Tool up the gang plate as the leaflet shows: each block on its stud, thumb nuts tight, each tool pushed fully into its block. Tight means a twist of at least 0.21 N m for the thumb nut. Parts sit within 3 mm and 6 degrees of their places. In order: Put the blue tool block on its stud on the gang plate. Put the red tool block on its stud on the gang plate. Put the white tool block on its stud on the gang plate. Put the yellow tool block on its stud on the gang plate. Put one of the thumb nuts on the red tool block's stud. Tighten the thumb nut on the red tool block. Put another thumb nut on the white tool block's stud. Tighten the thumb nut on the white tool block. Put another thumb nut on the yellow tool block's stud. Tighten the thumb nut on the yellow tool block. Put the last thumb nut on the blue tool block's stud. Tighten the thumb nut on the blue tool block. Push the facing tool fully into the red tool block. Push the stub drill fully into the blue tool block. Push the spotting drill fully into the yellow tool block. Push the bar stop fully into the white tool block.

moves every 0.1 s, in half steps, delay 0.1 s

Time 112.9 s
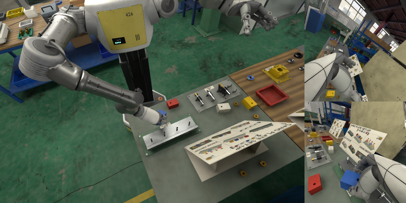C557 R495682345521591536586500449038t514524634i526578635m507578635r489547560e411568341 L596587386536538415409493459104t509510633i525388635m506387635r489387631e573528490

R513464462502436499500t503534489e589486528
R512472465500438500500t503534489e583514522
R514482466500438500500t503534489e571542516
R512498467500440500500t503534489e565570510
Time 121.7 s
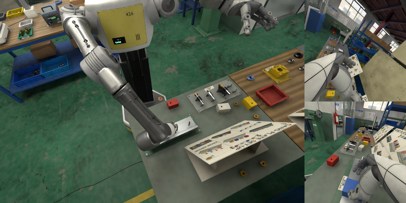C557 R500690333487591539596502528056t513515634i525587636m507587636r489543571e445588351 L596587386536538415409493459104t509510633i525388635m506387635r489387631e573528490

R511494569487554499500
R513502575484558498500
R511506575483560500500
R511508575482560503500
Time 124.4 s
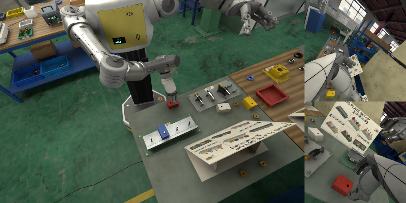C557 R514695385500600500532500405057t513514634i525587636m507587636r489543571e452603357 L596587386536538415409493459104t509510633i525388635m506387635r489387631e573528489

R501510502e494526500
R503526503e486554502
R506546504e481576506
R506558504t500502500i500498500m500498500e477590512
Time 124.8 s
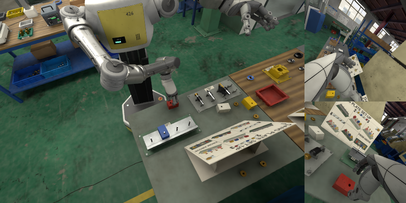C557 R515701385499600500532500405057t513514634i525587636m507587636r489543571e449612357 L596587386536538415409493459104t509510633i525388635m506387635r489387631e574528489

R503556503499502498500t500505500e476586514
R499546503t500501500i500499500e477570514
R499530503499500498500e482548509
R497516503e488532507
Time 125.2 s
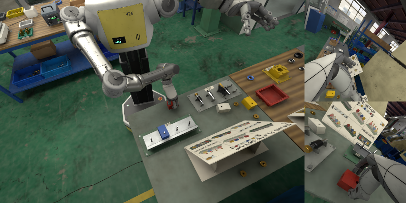C557 R516710385499600500531501405053t513517634i525586636m507586636r489543571e445625359 L596587386535538415409493459104t509510633i525388635m506387635r489387631e574528489

R498506501e493518505
hold
hold
Rt500501500i500498500m500498500
Rt501505500i500495500m500494500
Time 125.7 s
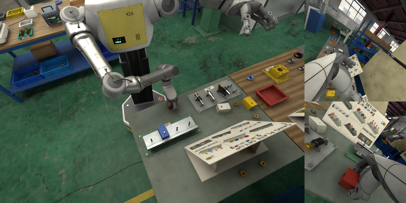C557 R516712385500600500531500405054t513516634i525586636m507585636r489543571e443629360 L596587386536538415409493459104t509510633i525388635m506387635r489387631e574528489

Ri500495500
Rt501504500i500494500m500494500
Rt501504500i500494500m500494500
Ri500494500m500499500
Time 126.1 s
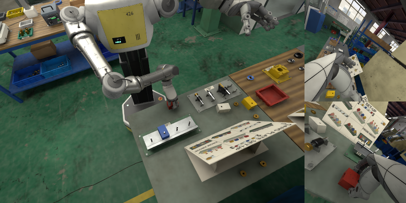C557 R516712385500600500531500405043t514521634i525580636m507579636r489543571e443629360 L596587386536538415409493459104t509510633i525388635m506387635r489387631e574528489

R497498503t499500500i500498499m500498499
Rt501513497i499493498m499493497r500500499
Rt502526493i499486496m499486495r500500497
Rt503535489i498482496m499482494
Rt503534489i498482495r500500497
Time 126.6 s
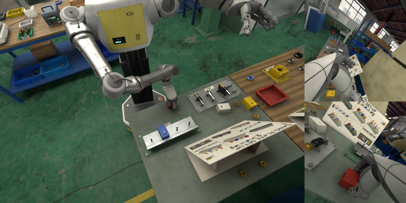C557 R516712385500600500531500405039t514523634i526578635m507578635r489543569e443629360 L596587386536538415409493459104t509510633i525388635m506387635r489387631e574528489

Rt503534489i498481495m499482494r500500497
Rt503534489r500500497e513482499
Rt503534489r500501497e523466499
Rt503534489r500501497e526460500
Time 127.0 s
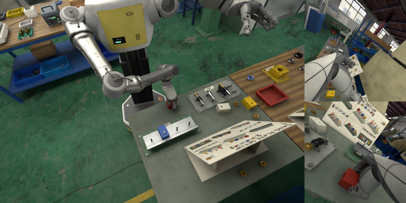C557 R516712385500600500531500405038t514523634i526577635m506577635r489544565e444628360 L596587386536538415409493459104t509510633i525388635m506387635r489387631e574528489

R498492501t503534489r500501497
R499484498499496498500t503534489r500501497e498492494
R501468493496486495500t503534489e496472484
R504458483492476490500t503534489r500501498e495450476
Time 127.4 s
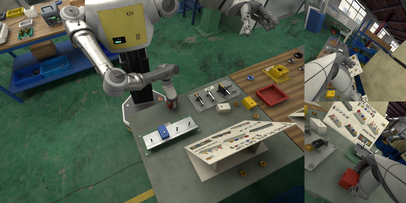C557 R516709384502600499535498406038t514523634i526577635m506577635r489545561e447621358 L596587386536538415409493459104t509510633i525388635m506387635r489387631e574528489

R509450475490462487500t503534489r500501499e483440468
R512448467487452484500t503534489
R515448462485446485500t503534489r500501500
R514448460486444486500t502534489
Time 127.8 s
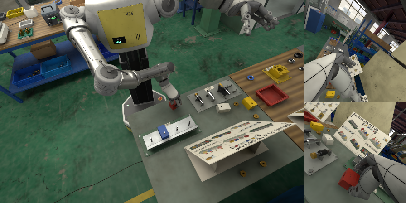C557 R520699377513599492563485424038t514523634i526577635m506577635r489546560e442607351 L596587386535538415409493459104t509510633i525388635m506387635r489387631e574528489

R516446459488444492500t502534489
R518446458488442498500t502534489
R519444458488442503500t502535489
R520444455488442507500t502535489
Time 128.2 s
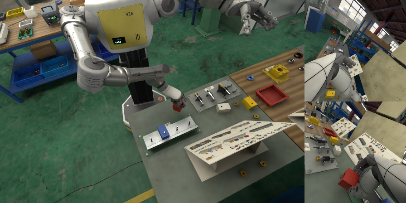C557 R524690369519598490586479453038t514523634i526577635m506577635r489547560e437594347 L596587386536538415409493459104t509510633i525388635m506387635r489387631e573528489

R520448455490442508500t502535489
R524452453494442511500t502535488m500483494
R525464449499444513500t502535488
R529474445503446518500t502535489
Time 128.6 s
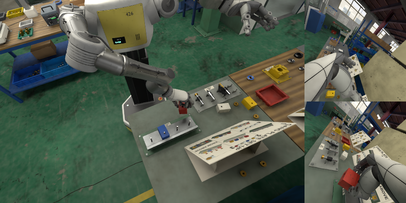C557 R529680358515599493599485499038t514523634i526577635m507577635r489547560e443567353 L596587386536538415409493459104t509510633i525388635m506387635r489387631e573528489

R531484444504448520500t502535489e600470580
R530490447504452520500t502535489e573518552
R518502458505464517500t502535488e544546523
R508510471503476512500t502535488e528550510
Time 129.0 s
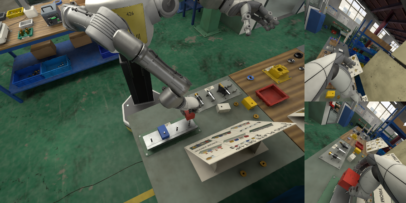C557 R535679349503600499595497530038t514523634i526577635m507577635r489547560e457564364 L596587386536538415409493459104t509510633i525388635m506387635r489387631e573528489

R501512487t502535488
R499508498498498501500t502535488
Rt502535489
Rt502535489
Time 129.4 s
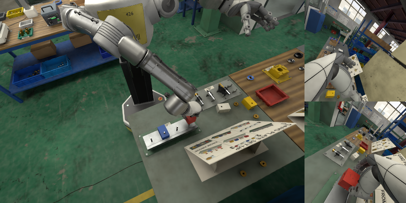C557 R535682346499600500593501538038t514523634i526577635m507577635r489547560e460571365 L595587386536538415409493459104t509510633i525388635m506387635r489387631e573528489

Rt502535488
Rt502535488
Rt502535488
R498496501t502535488
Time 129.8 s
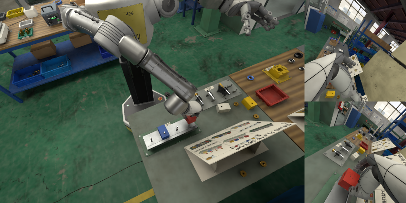C557 R535682346499600500593501537038t514523634i526577635m507577635r489547560e460571365 L596587386536538415409493459104t509510633i525388635m506387635r489387631e573528489

Rt502535488
Rt502535488
Rt502535488
Rt502535488
R496496502t502535488
R494496502t502535488
Rt502535488
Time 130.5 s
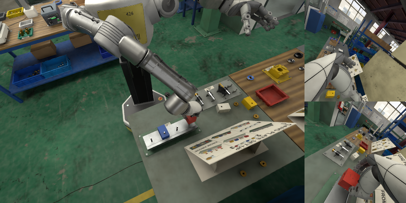C557 R536682346499600500593501537038t514523634i526577635m507577635r489547560e460571365 L596587386536538415409493459104t509510633i525388635m506387635r489387631e573528489

Rt502535488
Rt502535488
Rt502535488
R499498503t502535488
R499500503500498500500t502535488
R499502503t502535488
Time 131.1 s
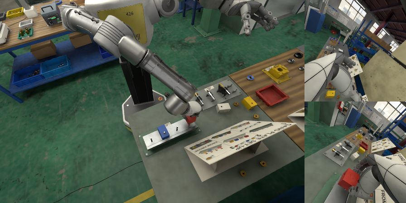C557 R535682346499600500593501537038t514523634i526577635m507577635r489547560e460571365 L596587386536538415409493459104t509510633i525388635m506387635r489387631e573528489

R498504501499500498500t502535488
R498504501t502535488
R498502501t502535488
R497502503t502535488
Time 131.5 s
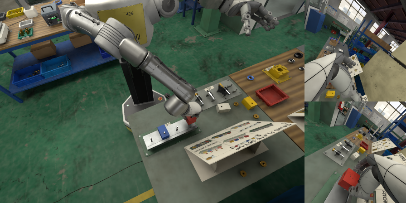C557 R536684346500600500593500538038t514523634i526577635m507577635r489547560e461573364 L596587386536538415409493459104t509510633i525388635m506387635r489387631e573528489

R497504503t502535488
R496506502t502535488
R498506501t502535488
R496506502t502535488
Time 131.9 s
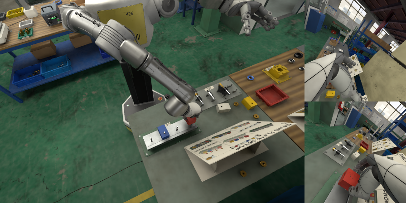C557 R536686346500600500593500538038t514523634i526577635m507577635r489547560e461575364 L596587386536538415409493459104t509510633i525388635m506387635r489387631e573528489

R497508503t502535488
R497508503t502535488
R497506503t502535488
R496506502t502535488
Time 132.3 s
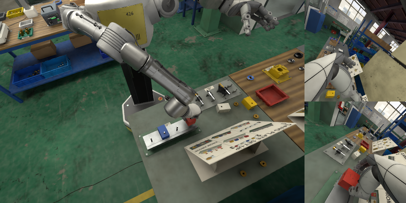C557 R536688346500600500593500538038t514523634i526577635m507577635r489547560e461577364 L596587386536538415409493459104t509510633i525388635m506387635r489387631e573528489

R496508502t502535488
R496508502t502535488
R498506501t502535488
R499506503t502535488
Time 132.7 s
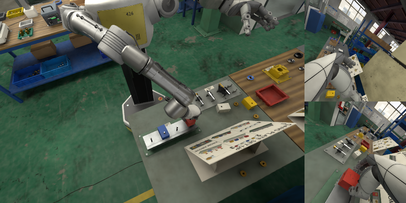C557 R536691346500600500593500538038t514523634i526577635m507577635r489547560e461579364 L596587386536538415409493459104t509510633i525388635m506387635r489387631e573528489

R497506503t502535488
R497506503t502535488
R496506502t502535488
R496506502t502535488
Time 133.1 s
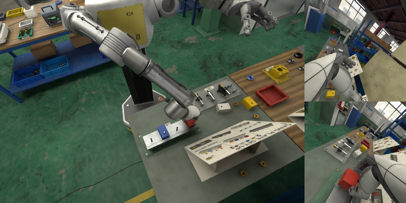C557 R536693346500600500593500538038t514523634i526577635m507577635r489547560e461581364 L596587386536538415409493459104t509510633i525388635m506387635r489387631e573528489

R498506501t502535488
R499508503t502535488
R497508503t502535488
R497506503t502535488
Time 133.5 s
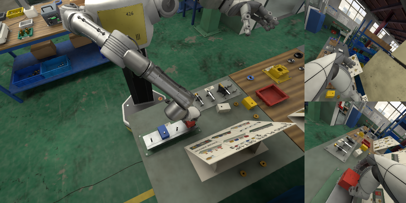C557 R536695346500600500593500538038t514523634i526577635m507577635r489547560e462583364 L596587386536538415409493459104t509510633i525388635m506387635r489387631e573528489

R496506502t502535488
R496506502t502535488
R496508502t502535488
R498506501t502535488
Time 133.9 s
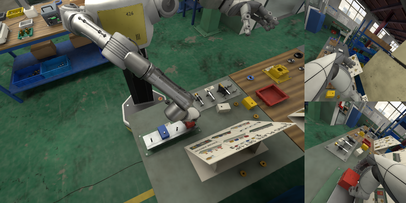C557 R536698346500600500593500538038t514523634i526577635m507577635r489547560e462586364 L596587386536538415409493459104t509510633i525388635m506387635r489387631e573528489

R496504502t502535488
R497502503t502535488
Rt502535488
Rt502535488
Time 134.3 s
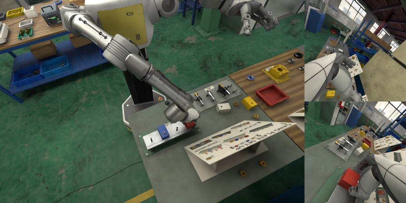C557 R536699346500600500593500538038t514523634i526577635m507577635r489547560e462587364 L596587386536538415409493459104t509510633i525388635m506387635r489387631e573528489

Rt502535488
Rt502535488
R497500503t501520495i498490498m500490497
Rt500502500i500499500m500499500
Rt500499500i500501500m500501500
hold
R496500502i500501500m500501500
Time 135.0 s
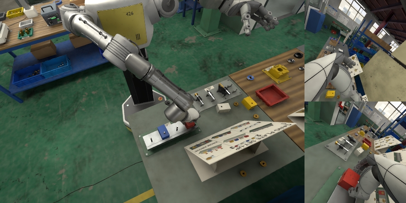C557 R536699346500600500593500538042t514520634i526578635m508579635r489547560e462587365 L596587386536538415409493459104t509510633i525388635m506387635r489387631e574528489

Rt500500499i500501500m500501500
Rt499496500i500505500m500504500
Rt499494500i500507500m499507500r500498505
Rt499496500i500505500m499505500r500497507
Rt500499500i500501500m500502500r500497507
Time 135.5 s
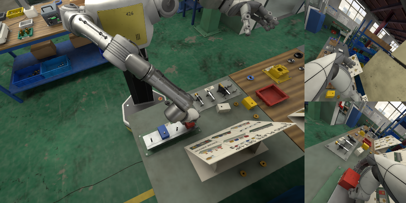C557 R536700346500600500593500538050t513517634i526583635m507583636r489546561e462588364 L596587386536538415409493459104t509510633i525388635m506387635r489387631e574528489

Rt500501500m500499500r500499506
Rt500502500
Rr500500503 Lr500507501
Lr499535497
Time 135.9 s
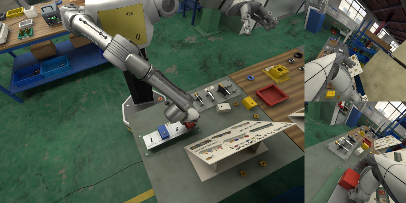C557 R536700346500600500593500538052t513516634i526584635m507584636r489544570e462588364 L596587386536538415409493459104t509510633i525388635m506387635r489387631e573528489

Li501500500r500565471
Lr500557448
Lr503529447
Lr501506469
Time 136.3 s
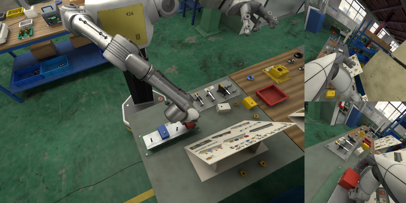C557 R536700346500600500593500538051t513517634i526584635m507584636r489543571e462588364 L596587386536538415409493459104t509510633i526388635m506387635r489455591e573528489

hold
Lr500500497
R498494501 L496502502502502499500t501495501i500504501m500503500r500500499
R498488501 L496510502506506500500t501492501i500507501m500507500e508510503
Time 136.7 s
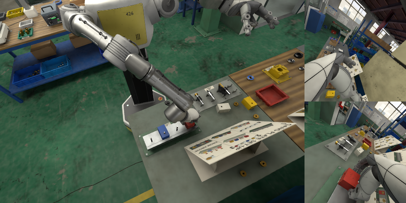C557 R536700346500600500593500538051t513517634i526584635m507584636r489543571e462587365 L596587386535538415409493459104t509510633i526388635m506388635r489457572e574528489

R496478502 L497524499513514499500t502489500i500510500m500510500e513518510
R495464504 L498542496521524498500t502490500i500510500m500510500e509514511
R489450500500506500500 L498558494529534497500t502490500i500510500m500510500
R480438498503516501500 L497572493536540498500t502491500i500510500m500511500
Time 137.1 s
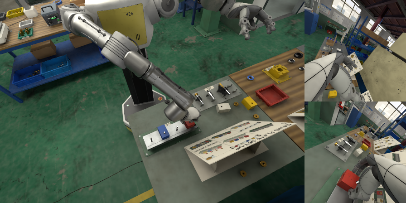C557 R536695346500600499593500538051t513517634i526584635m507584636r489543571e462583364 L595593385527546415405497468084t511498634i526399636m506398635r489457572e575530491

R463432494504528500500 L496580491540544497500t501495500i500510500m500511500
R446428490504542500500 L497586488542546498500t501496500i500503500m500505500
R433428489506554500500 L497586488542548498500t501496500i500503500m500504500
R426426487507560501500 L497586488542548498500i500502500
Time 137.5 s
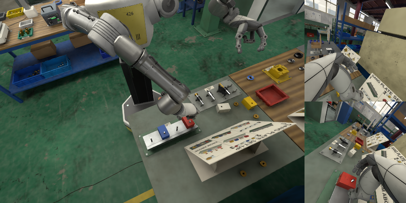C557 R529682344500600501598500518051t513517634i526584635m507584636r489543571e456566363 L595611383503568426400504499064t512490634i526410636m506410635r489457572e575529489

R421426487507562501500 L497586486543546495500t500494500i500503500m500504500r500500499
R420426485507562501500 L498588484543546493500t500500501i500500499m500501500e534512425
R420428485509562501500 L496588484540546492500t500499500i500501500e538522424
R420426485509564501500 L494588485536546488500t500501500e547542435
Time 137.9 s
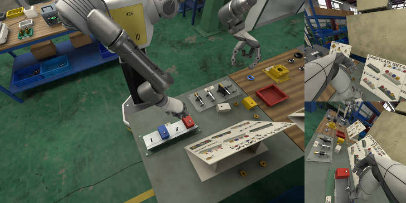C557 R513666341502600505596499473051t513517634i526584635m507584636r489543571e444545363 L594631380485587453406502534056t513485634i526412636m506413635r489457571e580530477

R420426485507564501500 L492590486530546479500r500500501e560572452
R421426487506564500500 L490590487527546472500
R422430489506562498500 L488588487523544467500
R425436490506558498500e486436555 L490582491519542466500e585702543
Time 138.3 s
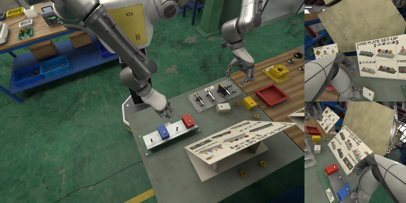C557 R497651338507599509573501432051t513517634i526584635m507584636r489543571e434527369 L592651378487597481423502564057t513486634i526413636m506412635r489457571e592544466

R426440489506556498500e500442563 L493580494517540467500
R421448487505558496500 L489584489516544465500
R410460485505562496500e466464529 L486590486517546463500
R397478481503564497500e432484491 L482592483519546462500
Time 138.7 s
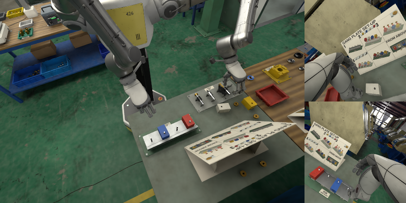C557 R481638336514599508538502407051t513517634i526584635m507584636r489543571e427514379 L592670376508600496448507585057t513486634i526413636m506412635r489457572e605583473

R390492480503564497500e407502462 L481590486519544462500
R391500482502564495500e395518450 L485580489517540467500
R394502483500564496500e395528450 L489566494515534472500
R394500485498564496500e396538452 L493546499510524481500
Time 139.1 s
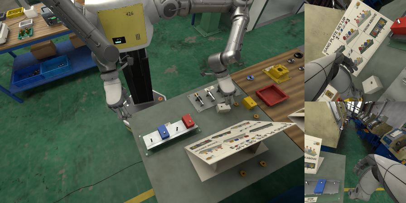C557 R460634331521598502491503400051t513517634i526584635m507584636r489543571e407513374 L590688373533594503480504598057t513486634i526413636m506412635r489457572e605606468

R394500485498564494500e396544456 L496526500506514489500
R394502483498564494500e395552461 L496512502502506495500
R393502481498564494500e398558466
R392502479498564494500e414550479
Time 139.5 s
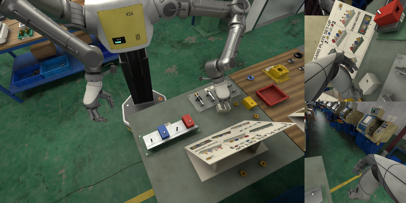C557 R438634328523597490447504415051t513517634i526584635m507584636r489543571e383521365 L590696373543590503492500600057t513486634i526413636m506412635r489457572e605612466

R393502481496564495500e423546486
R396502482497566497500e434542492
R397502481495566498500e435544494
R397502480495566498500e438542497
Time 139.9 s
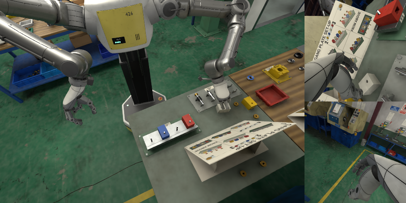C557 R412634323518595476411506454051t513517634i526584635m507584636r489543571e361532363 L590696373543590503492500600057t513486634i526413636m506412635r489457572e605612466

R395502480495564498500
R394502478493564499500e450536503
R397502480494564500500e451540503
R409502483494558500500
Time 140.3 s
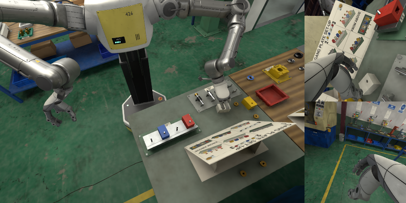C557 R393634319509594467400506493051t513517634i526584635m507584636r489543571e351538365 L590696373543590503492500600057t513486634i526413636m506412635r489457572e605612466

R425502485494548500500
R446500490496534502500
R465500495498520501500
R485500500498510501500
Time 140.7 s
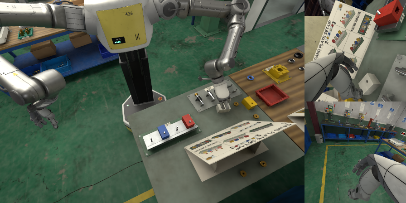C557 R377635316496593464404507527051t513517634i526584635m507584636r489543571e344543366 L590695373543590503492500600057t513486634i526413636m506412635r489457572e605612466

R494498502
hold
hold
hold
hold
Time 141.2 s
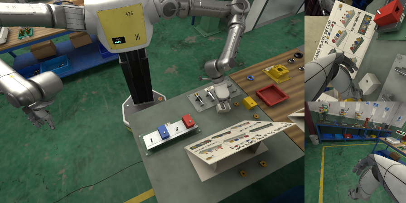C557 R375635316494593463405507532051t513517634i526584635m507584636r489543571e344543366 L590696373543590503492500600057t513486634i526413636m506412635r489457572e605612466

R498500501 L499496503
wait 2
L497500503
L500510504
L505526502
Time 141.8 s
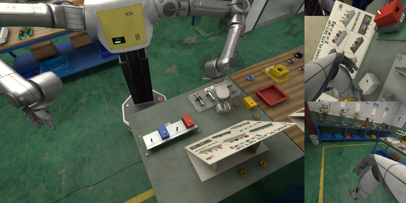C557 R375635316494593463405507532051t513517634i526584635m507584636r489543571e344543366 L590696373543590503492500600057t513486634i526413636m506412635r489457572e605612466

L512546502
L517558504t500498500i500501500m500502500
L517554506t500496500i500502500r500500499
L517542504t501490499i500505499m500505499r500500497
